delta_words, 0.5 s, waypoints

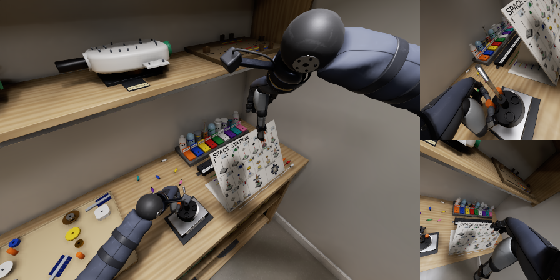R 114 247 362, 0 100 0, -3 0 100, 96, tips 15 -12 123, 21 106 124, 4 106 125, -13 107 122, -28 104 102. L -124 653 360, 21 98 2, 8 0 -100, 5, tips 18 -32 107, 18 -59 109, 7 -45 62, -10 -42 56, -22 -42 51. Base. Head -2 41. Camera 775, 0 65 76, 100 0 0

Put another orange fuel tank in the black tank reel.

R right 0 L down 11 tipaway 1 tipleft 1 close 5t500495497i501508496m500500500r500500500l500500500 B500500500
